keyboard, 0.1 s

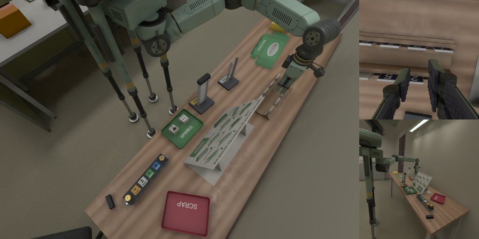R 403 604 472, 0 100 0, -61 0 -80, 25. Base. Camera 745, -5 88 47, 100 5 0

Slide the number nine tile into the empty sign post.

> d1 s1 q2
